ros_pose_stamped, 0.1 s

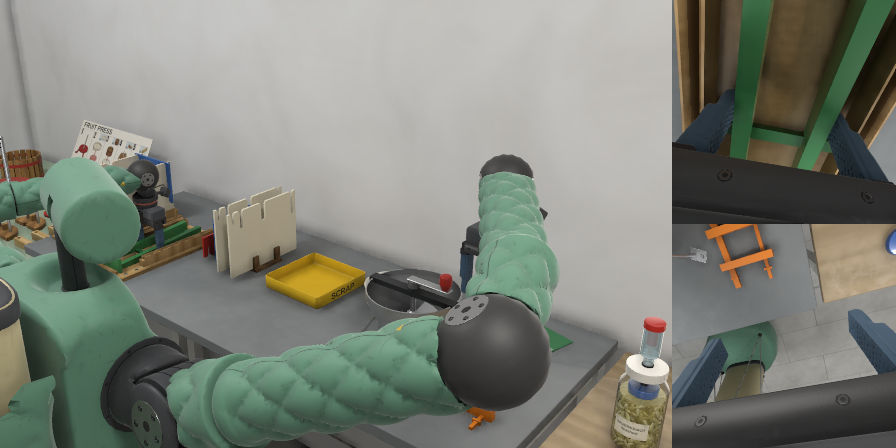R 579 -460 1118, 0 0 -100, 0 -100 0, 110. L 629 687 851, 0 0 -100, 4 -100 0, 79. Base. Camera -448 -1043 1736, 67 63 -39, 68 -73 -1
right_pose: {position: {x: 0.5787, y: -0.4597, z: 1.1179}, orientation: {x: 1.000, y: 0.000, z: -0.001, w: 0.000}}
right_gripper: {position: 0.1100}
left_pose: {position: {x: 0.6291, y: 0.6868, z: 0.8506}, orientation: {x: -1.000, y: -0.022, z: -0.001, w: 0.000}}
left_gripper: {position: 0.0794}
base: {forward: 0.0000, left: 0.0000, turn_left: 0.000}

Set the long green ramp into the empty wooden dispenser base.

right_pose: {position: {x: 0.5786, y: -0.4598, z: 1.1179}, orientation: {x: 1.000, y: 0.000, z: -0.001, w: 0.000}}
left_pose: {position: {x: 0.6290, y: 0.6870, z: 0.8505}, orientation: {x: -1.000, y: -0.022, z: 0.000, w: 0.000}}
left_gripper: {position: 0.0944}
